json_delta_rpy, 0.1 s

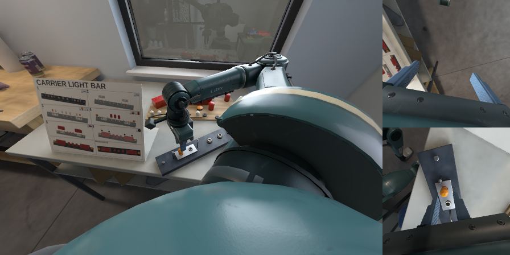R 292 -266 83, 1 0 -100, 92 -38 1, 30. L 482 231 285, 0 0 -100, 0 100 0, 110. Base. Head -52 46. Camera 79 -63 475, 43 -55 -72, -78 -62 0

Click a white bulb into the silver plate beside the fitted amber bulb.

{"right": {"position": {"x": 7.4, "y": -15.9, "z": 10.0}, "rotation": {"roll": 0.0, "pitch": -0.4, "yaw": -0.2}, "grip": 0.30}}
